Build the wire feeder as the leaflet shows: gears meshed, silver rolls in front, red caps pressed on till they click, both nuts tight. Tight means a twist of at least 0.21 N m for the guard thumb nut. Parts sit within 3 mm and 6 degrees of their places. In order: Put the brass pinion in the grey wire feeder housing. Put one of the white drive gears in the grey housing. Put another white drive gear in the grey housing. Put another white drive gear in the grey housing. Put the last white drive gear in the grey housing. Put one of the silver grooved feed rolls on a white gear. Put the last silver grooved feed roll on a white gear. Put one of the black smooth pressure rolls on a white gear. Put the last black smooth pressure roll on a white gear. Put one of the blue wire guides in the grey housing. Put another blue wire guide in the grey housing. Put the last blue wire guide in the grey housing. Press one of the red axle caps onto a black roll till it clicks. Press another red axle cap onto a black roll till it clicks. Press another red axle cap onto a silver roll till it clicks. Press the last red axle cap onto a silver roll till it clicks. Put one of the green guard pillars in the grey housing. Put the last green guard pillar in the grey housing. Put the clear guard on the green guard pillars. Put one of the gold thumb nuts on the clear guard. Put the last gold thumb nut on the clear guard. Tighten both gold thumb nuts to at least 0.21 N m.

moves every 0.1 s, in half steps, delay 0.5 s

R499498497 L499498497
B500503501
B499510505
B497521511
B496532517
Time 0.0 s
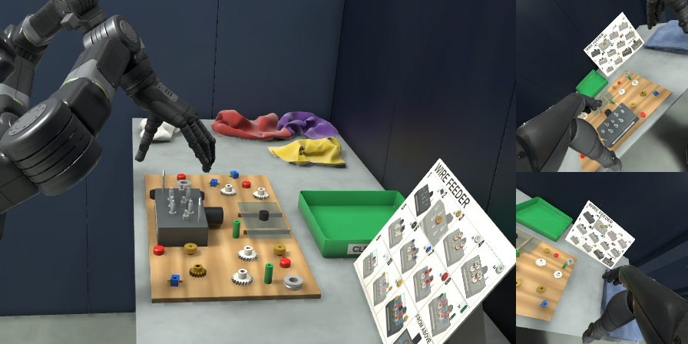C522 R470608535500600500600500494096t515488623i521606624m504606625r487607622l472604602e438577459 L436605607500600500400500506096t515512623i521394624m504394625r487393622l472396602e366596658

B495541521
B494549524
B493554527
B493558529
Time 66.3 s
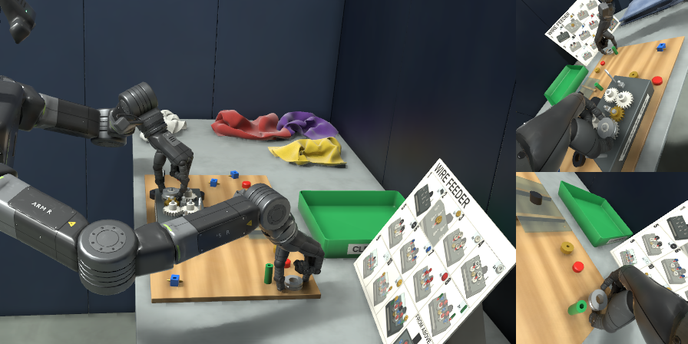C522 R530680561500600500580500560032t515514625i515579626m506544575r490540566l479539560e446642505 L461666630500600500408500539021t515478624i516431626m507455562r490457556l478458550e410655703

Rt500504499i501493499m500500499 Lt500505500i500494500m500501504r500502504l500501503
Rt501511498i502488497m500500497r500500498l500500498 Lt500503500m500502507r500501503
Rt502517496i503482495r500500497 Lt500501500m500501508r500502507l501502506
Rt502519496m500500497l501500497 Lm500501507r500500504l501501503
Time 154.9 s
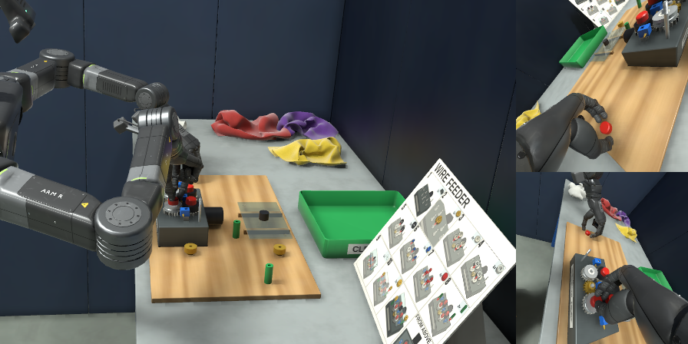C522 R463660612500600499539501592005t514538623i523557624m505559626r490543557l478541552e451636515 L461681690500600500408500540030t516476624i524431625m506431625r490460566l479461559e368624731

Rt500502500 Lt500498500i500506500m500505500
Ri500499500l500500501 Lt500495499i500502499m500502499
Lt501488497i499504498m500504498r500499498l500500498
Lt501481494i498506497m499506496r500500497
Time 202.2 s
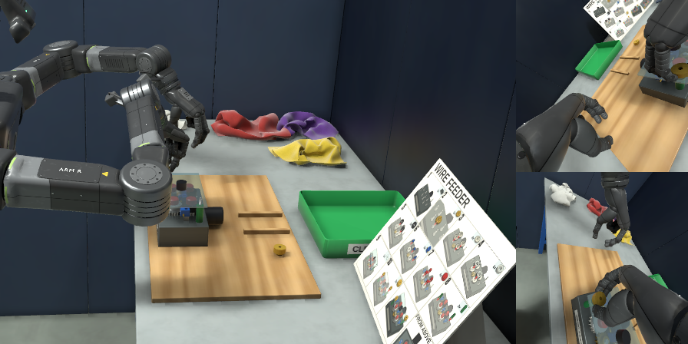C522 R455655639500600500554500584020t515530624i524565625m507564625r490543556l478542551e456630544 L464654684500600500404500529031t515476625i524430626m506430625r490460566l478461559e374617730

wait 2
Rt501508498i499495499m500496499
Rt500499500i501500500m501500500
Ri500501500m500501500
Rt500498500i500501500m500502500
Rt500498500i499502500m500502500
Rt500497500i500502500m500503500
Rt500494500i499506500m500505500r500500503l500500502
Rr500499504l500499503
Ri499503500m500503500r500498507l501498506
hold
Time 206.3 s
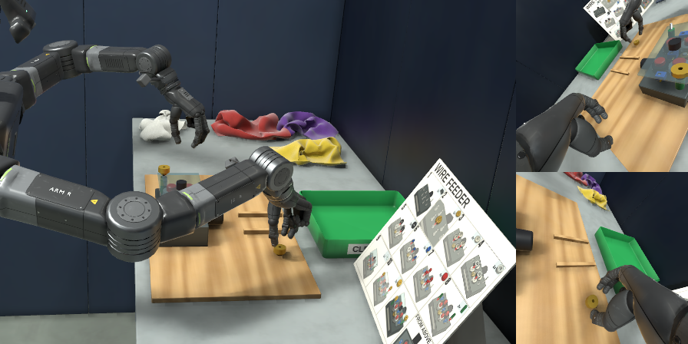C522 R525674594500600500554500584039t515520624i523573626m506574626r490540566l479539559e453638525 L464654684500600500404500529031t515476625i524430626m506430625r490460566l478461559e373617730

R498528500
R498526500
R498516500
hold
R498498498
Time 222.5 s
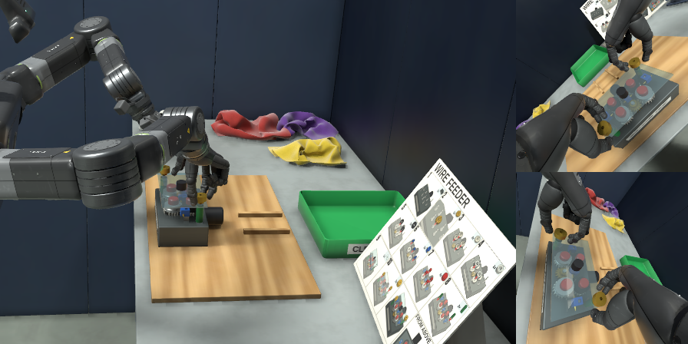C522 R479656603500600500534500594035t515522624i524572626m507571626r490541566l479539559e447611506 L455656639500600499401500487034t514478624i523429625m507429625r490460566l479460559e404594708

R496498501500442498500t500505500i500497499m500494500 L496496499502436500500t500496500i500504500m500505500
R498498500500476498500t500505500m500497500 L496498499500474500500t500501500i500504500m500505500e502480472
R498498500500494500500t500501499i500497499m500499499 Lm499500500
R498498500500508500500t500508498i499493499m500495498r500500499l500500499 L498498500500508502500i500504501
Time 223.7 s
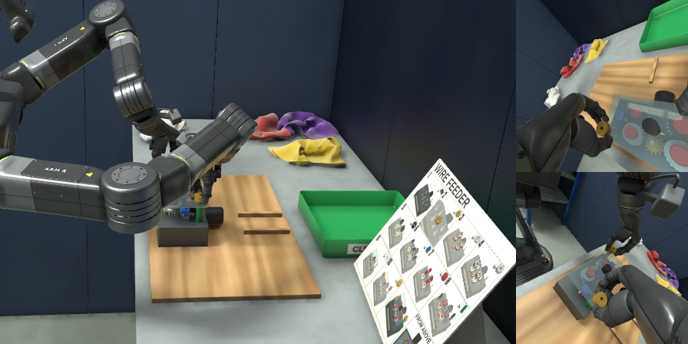C522 R479656603500600499468500595020t515529624i524563625m506565625r490540563l479539557e451620513 L455656639500600500434500425024t515475624i524437625m506434625r490460566l479460560e412583693

R498498498500588500500 L500498500500594500500r500500497l500500498
R498498498500582500500i498490497r500501498l500501499 L500498500498588500500r500500497l500500498
R498498498500580500500e510466541 L500498500498584500500
R498498498498580500500t501515496i498491497m500492497l500501499 L500496500498584500500r500499498l500499498
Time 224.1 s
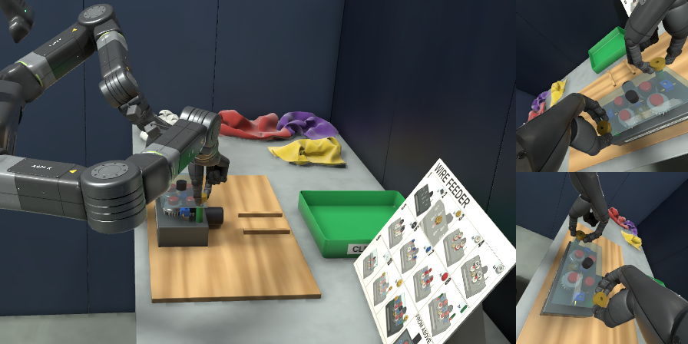C522 R479656603500600500535500594020t515529624i524563625m506564625r490540560l479540554e447612505 L455656639500600500401500489020t516472624i524437625m506436625r490460562l479460556e400592711

R498498498498580500500t501513496m500493497r499501499l500501499 L500496500498584500500
R498498498500582500500t501511497i498492498m500494498 L502498500498588500500e530588504
R498498498500592500500r499501499 L502498500500598500500r499499499l500499499e552596489
R498498498500598500500r500502499 L500498500500606502500
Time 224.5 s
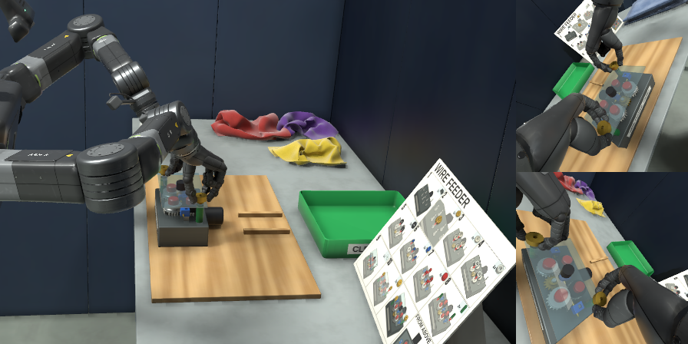C522 R479656603500600501581500558019t515529624i524563625m506564625r490541558l479540552e448605510 L455656639499600501414499551020t516472624i524438625m506437625r491460559l479460553e392600719

R498498498500600502500e506476597 L500498500500610502500
R499498496500600502500e499470592 L500498498500610502500t498483495r500499499
R497498497498600500500e489464592 L500496498500608500500
R497498497498580500500t501515496e484464574 L500498498500586500500
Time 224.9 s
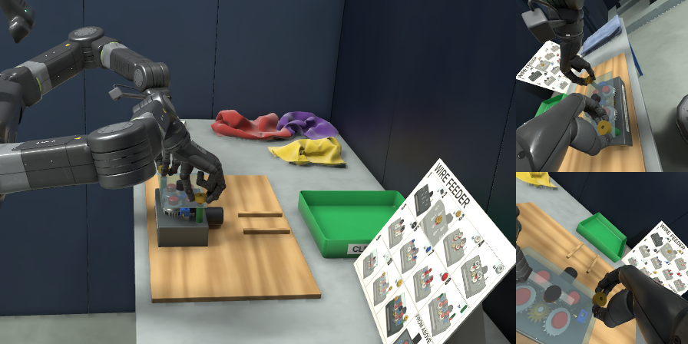C522 R479656603500600501600500504020t516529624i524563626m506564625r490542556l478541551e451600524 L455656639500600501459500591020t517472624i525438625m506437625r491459557l479459552e397614719

R498496498500542500500t500513497i499493498m500495498 L500496498500548502500
R497496497500512500500t501514496i499492498 L500496498
Rt501516495i498491497m500493497
R498498498t501518494
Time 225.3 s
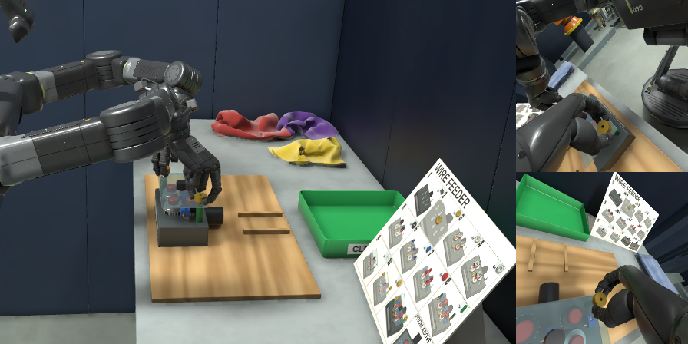C522 R479656603500600501579501439020t516528624i524563626m506564625r490543556l478542551e450595543 L455656640500600500532500595019t517471624i525437625m506436625r490458556l478458551e411619710

R498498498500500500500i498490497m499492497 L498498498500500500500
hold
hold
hold
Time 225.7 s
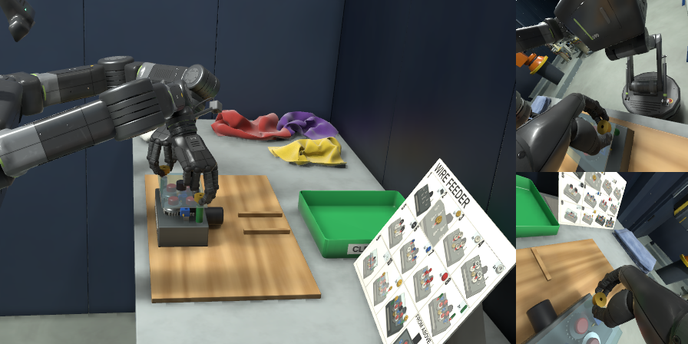C522 R479656603500600500559500419020t515528624i525563626m507564625r490543556l478542551e449592548 L455656640500600500559500581019t516471624i525437625m506436626r490458556l478458551e415619706

R498498498500500500500 L498498498500500500500
hold
hold
hold
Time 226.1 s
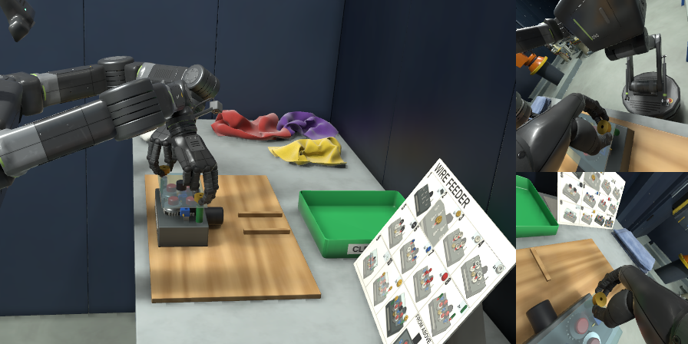C522 R479656603500600500558500419020t515529624i524563626m506564625r490543556l478542551e449592548 L455656640500600499560500580019t516471624i525437625m506436625r490458556l478458551e415619706

Rt502517495i498491497m500493497 Lt500485495r500499500
R499498496502498500500t501508498i499496499m500496499 L500498498502498500500t500493498i499505499m500505498
Rt500499500i500501500m499500500 Lt500501500i500499500m500500501r500501500
R497498495500498500500m500501500 Lm500499500r500501500
R497498497500492500500t500499500i500502500m500502500 L500498498500492500500t500501500i500498500m500498500
R498498498500458500500t500499500i500502500m500503500 L500498498502456500500t500502500i500498500m500498499
R498498498502424500500t500497500i500503500m500504500 L498498498502418500500t500503500i500497500m500497500e448494550
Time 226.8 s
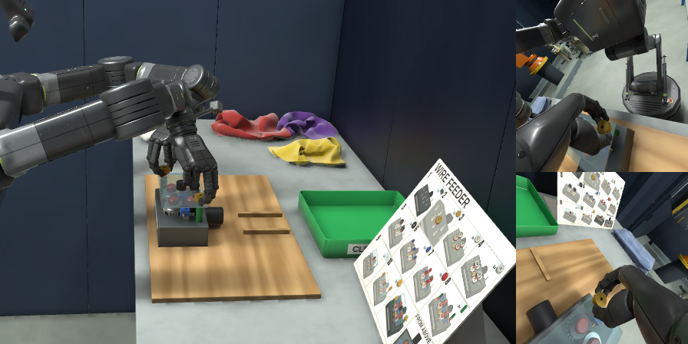C522 R479656603500600500558499419020t515529624i524563626m506564625r490543556l478542551e449592548 L455656640500600499559501580020t516471624i525437625m506436625r490458556l478458551e415619706

R498496498500404500500t500495500i500507500m500505500r500499502l501498502 L498496498500396498500t499505500i499494500m500495500r500501502l500500502
R497496497500400500500t499495500r500498506l501498505e493496417 L497496497498392498500i499494500r500501506l501502505
R498498498502402500500t500498500i499504500r500498504l500499504 L497496497498396500500i499497500l500501503
R498498498502408498500m500501500r500498506l500499503 L498498498498400500500l501502505
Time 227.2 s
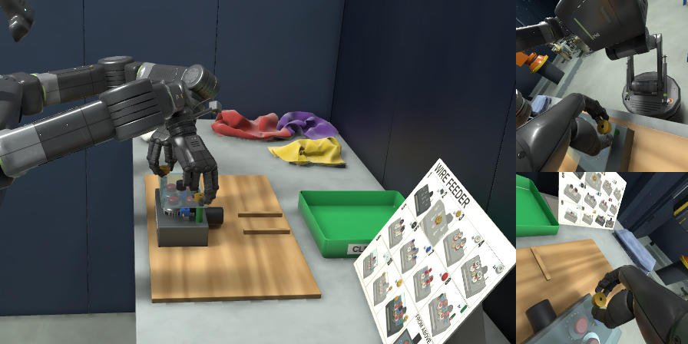C522 R479656603500600500562500422024t515526624i524565626m506565625r490543556l478542551e449591546 L455656640500600500555500583024t516473624i525434626m506433626r490458556l478458551e413619708

R498500498502412498500t500501500r500499505l500500502e491524418 L499498496500406500500r500500502l500501504e460468522
R498500498502414500500t500501500 L498496498500408498500r500500502l501502503
R500498498502416500500l500500502 L498496498500410498500r500500502l500500502
R500496498502416500500r500500501e488528442 L497498497498410500500r500500502l500500501
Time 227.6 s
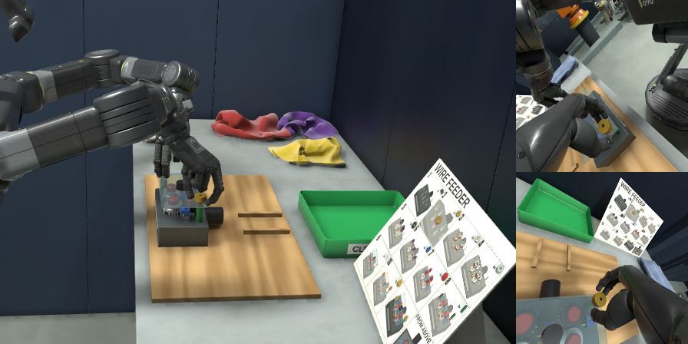C522 R479656603500600499597500477035t515521624i524571626m506570625r490542560l479540554e448591529 L455656640500600501487499599034t515477624i524428626m507429626r490460560l479459554e399616718

R500498498502418500500r500500501l500500502 L498498498498410500500r500500502e529492480
R500498498502416500500 L498496498500408500500
R498498500502418500500 L500498498500408500500
R500498500502414498500l501500501e514572491 L500498498500406500500
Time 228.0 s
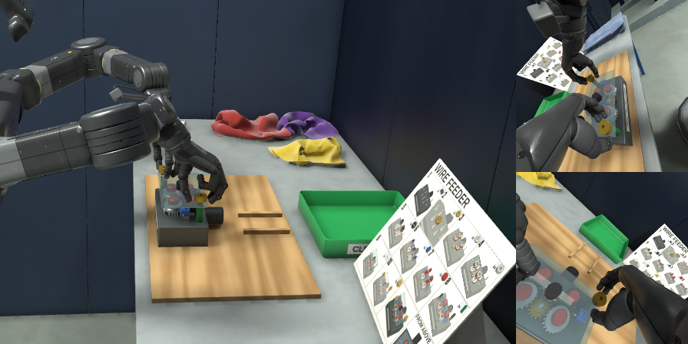C522 R479656603500600500592500538035t515522624i523572626m506571625r490540565l478539557e446596513 L455656640500600501429499570035t515478624i524428626m507428626r490460564l479461559e394610721

R500498498500410498500e522592505 L498498498502404500500e566456428
R499500496500408500500 L498498498502402500500
R498498500500404500500 L498498498502396500500e560444411
R498498502500400500500t500505500i500494500m500495500 L496500499502392502500t500496501i500506500m500506500e546422397
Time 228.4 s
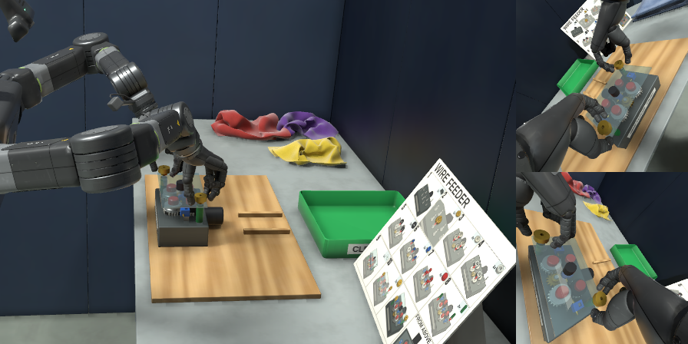C522 R479656603500600500556500583034t515522624i523572626m506571625r490540566l478539559e446603506 L455656640500600500401500515035t515478624i524428626m507428626r490460566l478461559e401607716

R498498502500400500500 L498496502502392502500t500496501e524396389
R496496501502416498500i500494500m500495500 L498494502502410500500t500495500i500506500m500506500e509408402
R496500501500452498500t500504500i500498500m500495500 L496496499502448500500t500494500i500506500m500506500
Rt500504500m500495500 Lt500493500i500506500m500506500
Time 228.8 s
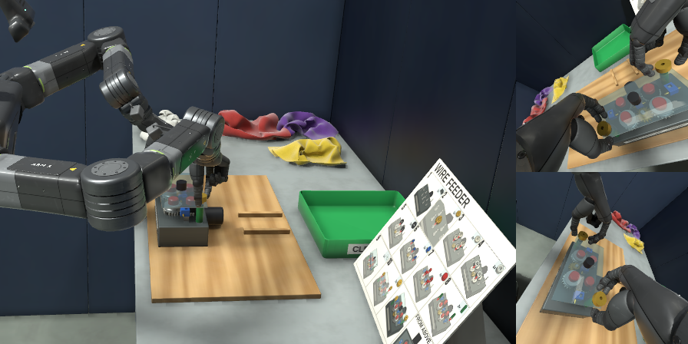C522 R479656602500600500497500600034t515522624i523572626m506571625r490540566l479539559e450618511 L455656639501600499414500450035t515478624i524428626m507428626r490460566l478461559e414598701

R500498500498496500500t500501500m501500500 L498498500500496500500t500499500i500506500m500502499
R498498498498516500500t500505499i500495499m500497499r500500499 L498498500500518500500t500493498i499503499m499505497
R498498498500554500500t501512497i499492498m500494497r500500497l500500497 L498500500500558500500t501486495i498505497m499508496r500500497l501500497e478498538
R498498498500588500500t501515495i499491497m499492496 L496498499500594500500t501484496
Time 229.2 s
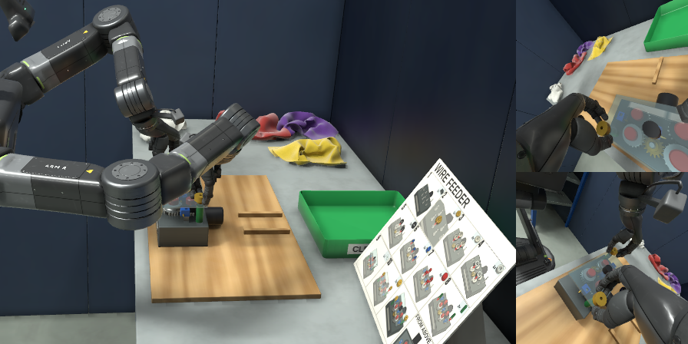C522 R479656603500600501439499579024t515527624i524566626m506566625r490540566l479539559e454620523 L455656639500600500463500407025t515474625i524435626m507434626r490460566l478461559e417582683

R498498500500602500500t502516495i499491497m500491496r500500497l501500497 L496496499500608500500i499506498m500508497r500500497e456528589
R498496500500600500500i499490497m500490496r500500497l501501498 L498496502500608500500t500483495i499508498m500509497r500500497l501500498
R500496500500596498500r500500497l501501498 L500498502498602500500t499482495i499510498m500510497l500500498e441540594
R498496500500594498500r500500497l500500498 L500496502498600500500t499480493m500511496r500500497l500500498
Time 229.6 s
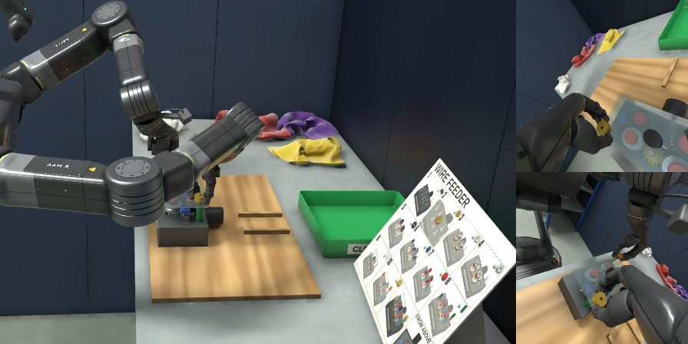C522 R479656603500600500443500582022t515528624i524565626m506565626r490540566l479539559e453620520 L455656639500600500459500409021t515473625i524438626m506435626r490460566l478461559e416582686

R498496500502592498500r500500497l500500498 L500496502500598500500r500500497l500500498
R498498498502588500500 L500498502500596498500i498509497l500499498e446546562
R498496498500586500500t502516495r500501497l500501498e506484520 L500498500498590498500m500510496r500499498l500499498
R498496500498582500500 L500496500498586500500
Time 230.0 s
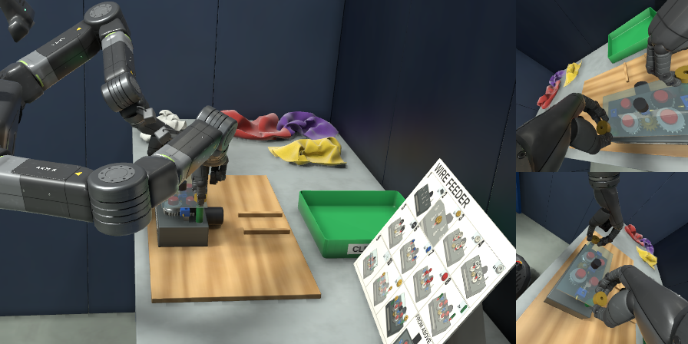C522 R479656603500600500507501600020t515530624i525564625m506565625r490540562l479540556e448615507 L455656639499600500408500460020t517472625i524437625m506436626r490460562l479461556e405588704

R500498498500580500500 L502496500498584500500
R498496498500578498500t502514496i498492498m499492497r499501499l500501499 L502496500498584500500t498480494r499499499l500499499
R498496498500578500500t502510497i498494498m499494498l500501499e514474560 L502496500498582500500e514566513
R500498498498584500500r499501499 L502496500500590500500e535590501
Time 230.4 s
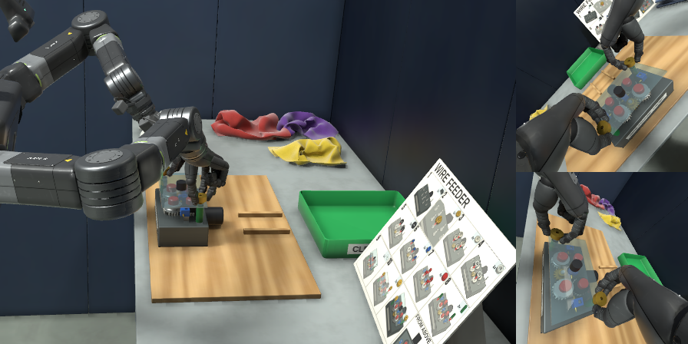C522 R479656603500600500564500576020t515530624i525564625m507565625r490540559l479540553e447608507 L455656639500600501404499527019t517472625i524438626m506437626r491460559l479460553e394596716

R500498498498594500500i498493498r500502499e512464586 L502498500500600500500t497480494r500499499l500499499
R498498498500600500500t500511497m500495498 L502498500500608502500
R498498498500602500500t500512497e502466597 L502496500500610502500
R498496498500600502500e494460595 L502496498500610502500
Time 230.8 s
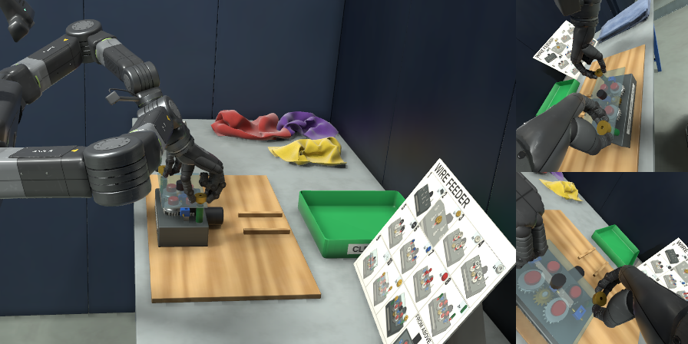C522 R479656603500600501595500531020t516529624i525564626m506564625r490541557l478541552e450604517 L455656639500600501435500576019t517472625i524438626m506437626r490459557l478459552e393605720

R498496498498600500500m500496499e484454595 L502496498500608500500
R498496498500574500500t501514496m500495498 L501498496500580502500
R498496498500534500500t501516496i499493498m500494498 L501496496500538502500
Ri499492498 L501496496500510500500
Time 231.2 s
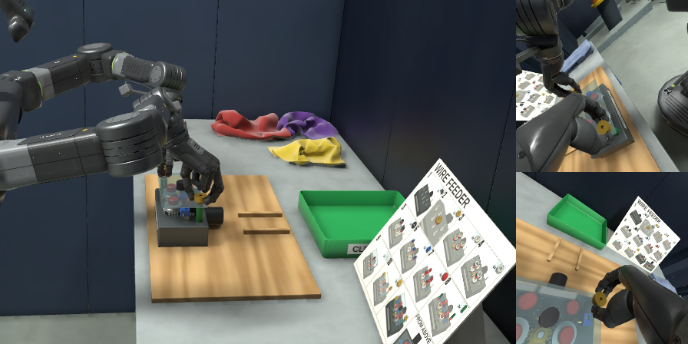C522 R479656603500600501594500466020t516528624i524564625m506563625r490543556l478542551e452599534 L455656640500600501499499600019t517471625i524437626m506436626r490458556l478458551e404617715

Rt501512497i499494498m500496498
hold
R498498498500500500500m500495498 L498498498
L498498498500500500500
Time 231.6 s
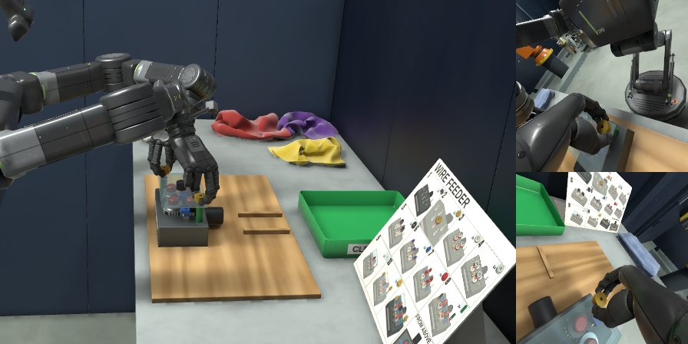C522 R479656603500600500560500420020t515528624i524564625m506564625r490543556l478542551e449593547 L455657640500600500558500582019t516471624i524437626m506436626r490458556l478458551e415618706

hold
hold
L498498498
hold
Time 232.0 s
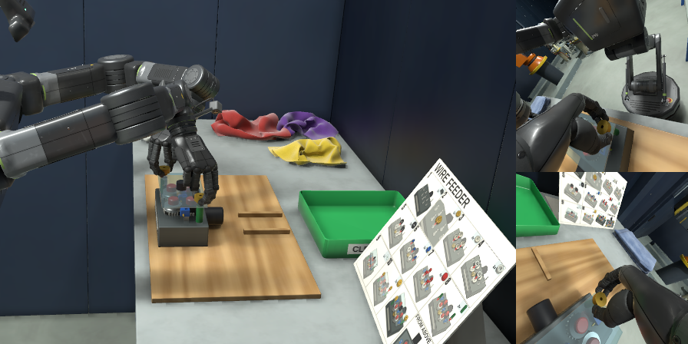C522 R479656603500600500559500419020t515529624i524564625m506564625r490543556l478542551e450593547 L455656640500600500559500580019t516471624i524437626m506436626r490458556l478458551e415618706

hold
hold
Rt501510498i499495499m500496499 L501496496t498484495i499509497m500509497
Rt500504499i500498499m500498499 L503496497502498500500t499493498i500504499m500504499
Rt500499500i500501500m500501500 Lt500501500i500499500m500499500
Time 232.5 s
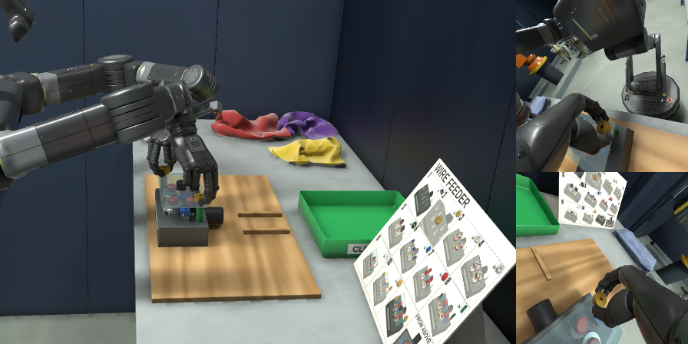C522 R479656603500600500559500419020t515528624i524564625m506564625r490543556l478542551e449593547 L455657640501600500560500580019t515471624i524437626m506436626r490458556l478458551e415618706

R499498496500492500500t500499500i500501500 L501498496500490500500t500501500i499499500
R499498496500460500500t500498500i500502500m500502500 L501498496500456500500t500502500i499498500m500499500
R498498498500424500500t500498500i500502500m500503500 L500498498500418500500t500502500i499498500m500498500e448494550
R497498497500404498500t500496500i500505500m500505500 L498498500500398498500t500504500i499496500m500495500
R497496497502400498500t500496500i500505500m500505500r500499502l500500503e494500413 L496496499500392498500t500505500i500494499m500494499r500502503l500500503
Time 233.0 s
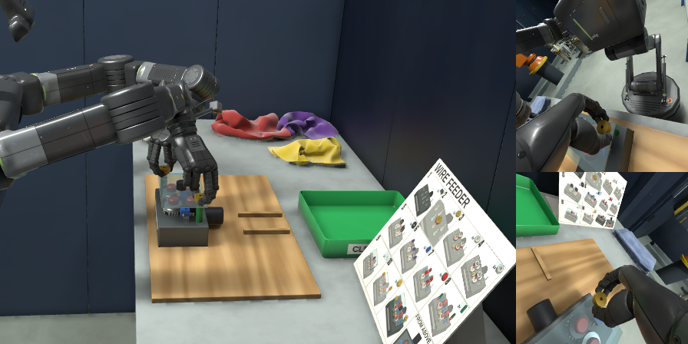C522 R479656603500600500559500419021t515528624i524564625m506564625r490543556l478542551e449593547 L455656640500600500559500581020t515471624i525437626m507435626r490458556l478458551e415618706

R497496497502402500500t500497500r500498506l501498505 L497496497500394500500i500494499m500496499r500502506l501502505
R498496498502404500500t500499500r500498504l500499503e488512412 L498496498498396500500t500502500i500498500r500502505l501503506e444462531
R498500498500410500500r500498506l501498505 L498498498498404500500l500501503
R500498498502414498500r500499505 L498496498498410498500r500500502l500500502
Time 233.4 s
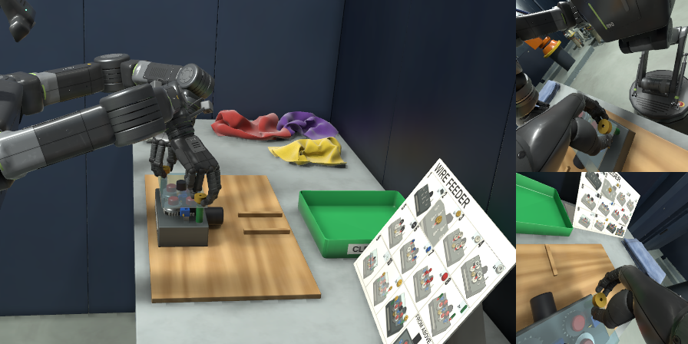C522 R479656603500600500583500445027t515525624i524566625m506567625r490543556l478542551e449592537 L455657640500600501525500597026t515474625i524433626m507433626r490458556l478458551e406617714

R498498500502418500500 L497498497500414500500r500500502l500500502
R500498498502418500500l500500502e488530442 L497498497500410500500t500499500r500500502e503458488
R500498498502418500500r500500501 L498498498500408500500r500500502
R500498498502416500500 L498496498500408498500r500500502l500500501e537454461
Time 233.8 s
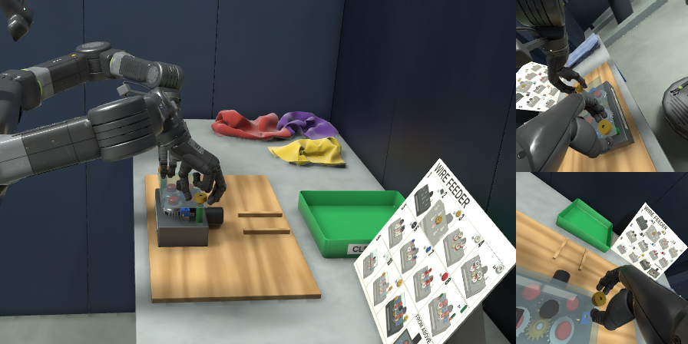C522 R479656603500600500600500510034t515522624i524571625m506571625r490541560l478540555e448594520 L455657640500600501453499588035t515478625i524427626m507428625r490460562l479460556e395610720

R498498498502414500500 L500498498500406500500
R500498500502412498500e512568492 L500498498500404500500
R500498500502410498500e520586510 L498498498500402500500r500500501l501501501
R498500498500406500500 L498498498502400500500
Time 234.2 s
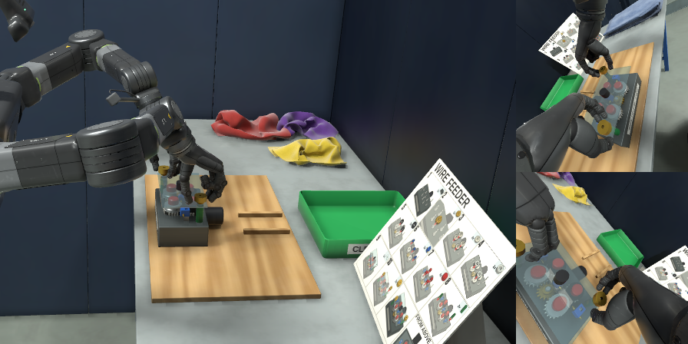C522 R479656603500600499578500563034t515522624i524571625m506571625r490540565l479539559e446600508 L455657640499600500411499545035t515478625i524428626m507428625r490460564l478460558e395603719

R498500498500402500500 L498498500502396500500e566472410
R498496500500400500500t500505500i499495500m500495500 L498498500502392502500t500495500i500507500m500505500e557468406
R498498502500398498500 L496498499502390502500e538444398
R498496502500418498500t500505500i500495500 L496498499502412502500t500495500i500507500m500505500e520444414
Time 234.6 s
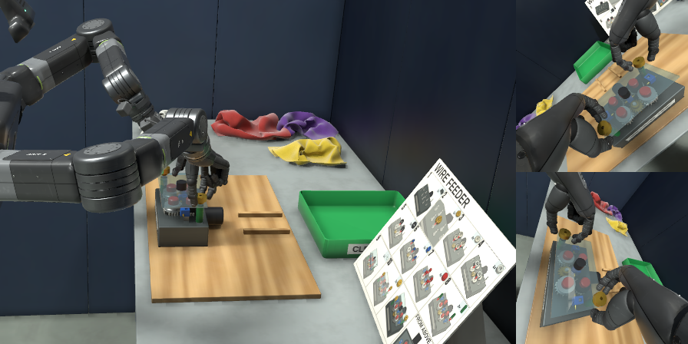C522 R479656603500600500528500596034t515522624i524571625m506571625r490540566l479539560e448613506 L455656639500600499402500481034t515478625i524428626m507428625r490460565l478460559e406595707

R496498501500456500500t500505500m500495500 L496496499502452500500t500499500i500507500m500505500e505460450
Rt500504500i500501500 Li500507500m500505500
R498498500498498500500t500502500m500501500 Lt500498499i500503499m500501499e496488489
R498498500498520498500t500507498i499497499m500498499l500500499 L498498500500522502500t501490498i499505498m499503498r500499499l500499499
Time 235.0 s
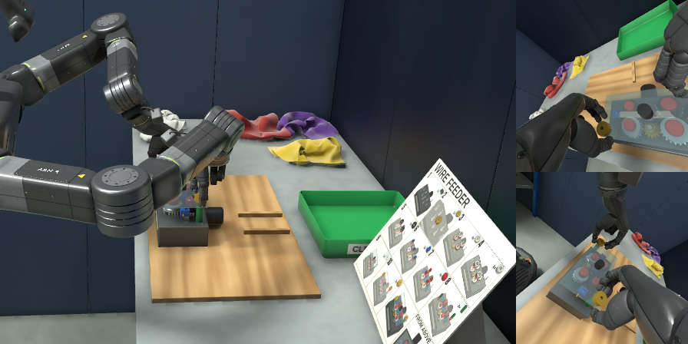C522 R479656602500600500461500592030t515524624i524569625m506569625r490540566l479539560e453621519 L455657639500600499440500420029t515475625i524432626m507431625r490460566l479461560e417587689

R498500500498558500500t501514496i499492498m500494497r500500497l500500497 L497498497500562500500t501483495i498507497m499506497r500500497l500500497e474492535
R498498500500590500500t501516495i499491498m500492497l501500497 L496496499500596500500t501480494i498509497m499508497l501500497
R498496500500600500500t502512496i499493498m500493497r500500497 L496496501500608500500m500508497r500500497l501500497
R498496500500600498500t502513496i499492498m500492497r500500497l501501498 L498496502500608500500i499510497m500509497r500500497l501499497
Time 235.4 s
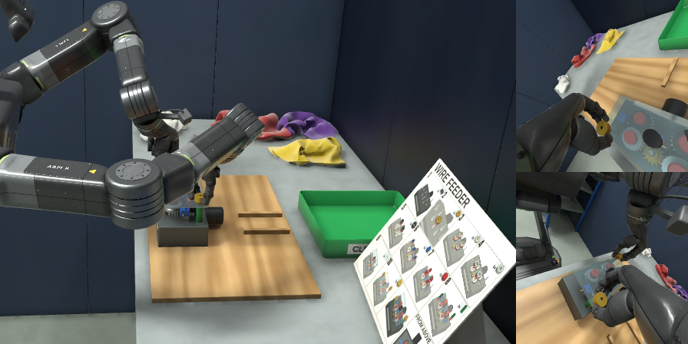C522 R479656603500600501437499577023t515528625i524566625m506565626r490540566l479539560e454621524 L455656640500600500467500406023t515474625i524438627m507435626r490460566l479461560e417582683

R498496500500596498500t502515496i499491498m500491497l501500498e475458454 L497496503500604500500r500500497
R498496500502594498500t502516495r500500497l500500498 L497496503500600500500m500508497r500500497l500500498
R498496500502592500500r500500497l500500498 L499496504498600500500t499482494i498509497r500500497l500500498
R498498500500590500500l500500498 L500498502498598500500
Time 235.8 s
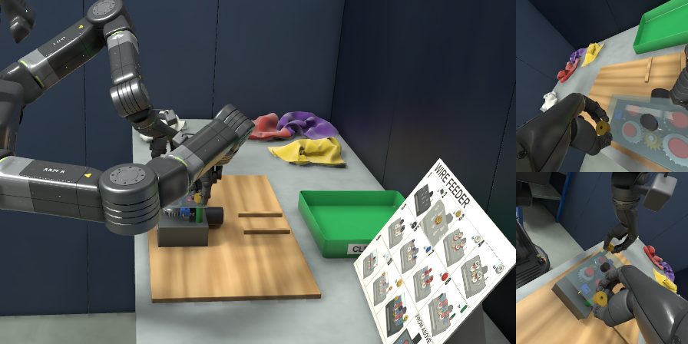C522 R479656602500600500475500597020t515530624i524565625m506566625r490540563l479539557e451619512 L455657639500600500428500431019t517471624i524438626m506435625r490460563l479461557e410582694

R500498500500586500500 L500496502498592498500t498482495r500499498l500499498e455542550
R500496500500582500500t502515495i498490497r500501498l500501498 L502496502498588498500
R500496500500580500500 L502496502498584498500
R500498500500576500500t501510497i498493498m500494498 L503496503498582500500t498482494r499499499l500499499e501550516
